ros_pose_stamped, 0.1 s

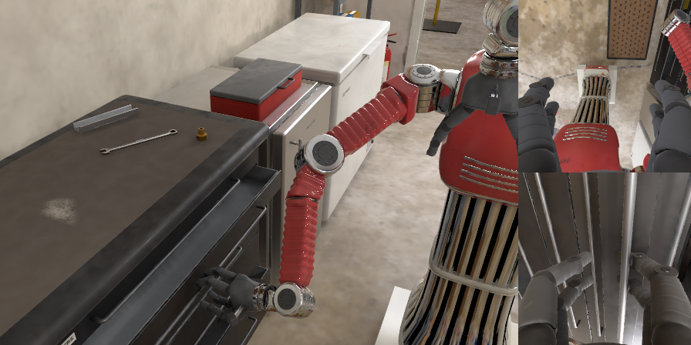R 606 -585 714, 0 -95 -30, 0 -30 95, 32, tips 18 -24 147, 18 24 147, -18 24 147, -18 -24 147. L 464 -84 1139, 0 0 -100, 0 -100 0, 126, tips 18 74 147, 18 -74 147, -18 -74 147, -18 74 147. Camera 1300 -103 1558, -77 -37 -52, -44 90 0
right_pose: {position: {x: 0.6064, y: -0.5854, z: 0.7138}, orientation: {x: 0.805, y: -0.002, z: 0.002, w: 0.593}}
right_gripper: {position: 0.0319}
right_thumb: {thumb_x: 0.0184, thumb_y: -0.0236, thumb_z: 0.1469}
right_index: {index_x: 0.0184, index_y: 0.0243, index_z: 0.1467}
right_middle: {middle_x: -0.0184, middle_y: 0.0243, middle_z: 0.1468}
right_ring: {ring_x: -0.0184, ring_y: -0.0238, ring_z: 0.1469}
left_pose: {position: {x: 0.4640, y: -0.0837, z: 1.1388}, orientation: {x: -1.000, y: 0.000, z: 0.001, w: 0.000}}
left_gripper: {position: 0.1261}
left_thumb: {thumb_x: 0.0184, thumb_y: 0.0740, thumb_z: 0.1466}
left_index: {index_x: 0.0184, index_y: -0.0740, index_z: 0.1466}
left_middle: {middle_x: -0.0184, middle_y: -0.0740, middle_z: 0.1466}
left_ring: {ring_x: -0.0184, ring_y: 0.0741, ring_z: 0.1465}

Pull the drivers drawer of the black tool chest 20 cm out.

right_pose: {position: {x: 0.6067, y: -0.5651, z: 0.7121}, orientation: {x: 0.806, y: 0.000, z: 0.001, w: 0.593}}
right_gripper: {position: 0.0169}
right_index: {index_x: 0.0184, index_y: 0.0199, index_z: 0.1450}
right_middle: {middle_x: -0.0184, middle_y: 0.0191, middle_z: 0.1450}
right_ring: {ring_x: -0.0184, ring_y: -0.0239, ring_z: 0.1469}
left_pose: {position: {x: 0.4641, y: -0.0834, z: 1.1389}, orientation: {x: -1.000, y: 0.000, z: 0.000, w: 0.000}}
